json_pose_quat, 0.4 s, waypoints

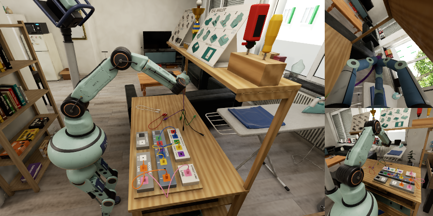R 687 222 1223, 44 90 -7, 79 -35 50, 3, tips 0 -12 145, 2 2 141, -11 7 145. Base. Camera 351 -819 1580, 14 85 -50, 99 -16 0
{"arm": {"position": [0.687, 0.222, 1.223], "rotation": [0.199, -0.499, -0.534, -0.653], "gripper": 0.003, "thumb": [0.000, -0.012, 0.145], "index": [0.002, 0.002, 0.141], "middle": [-0.011, 0.007, 0.145]}, "base": [0.000, 0.000, 0.000]}

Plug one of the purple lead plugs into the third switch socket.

{"arm": {"position": [0.697, 0.218, 1.269], "rotation": [0.163, -0.517, -0.484, -0.687], "gripper": 0.000, "thumb": [0.000, 0.002, 0.137], "index": [-0.003, -0.001, 0.138], "middle": [0.006, -0.007, 0.132]}}
